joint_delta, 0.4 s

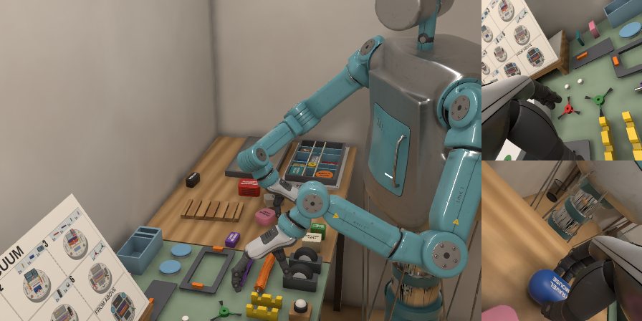R joints 45 27 -59 85 82 -98 -105, 349 -134 811, 0 0 -100, -90 44 0, 36, tips 15 21 124, 24 72 125, 6 72 125. L joints 27 25 -19 107 17 -84 24, 524 239 906, 0 0 -100, -100 0 0, 96, tips 15 12 123, 21 -106 124, 4 -106 125. Torso joints 345. Base. Camera 758 1203 1668, -18 -89 -43, -98 21 -3

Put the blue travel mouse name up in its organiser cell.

R482576564611544506627485t501509499i499495499m500496499 L500500500501499499501500 B500500500
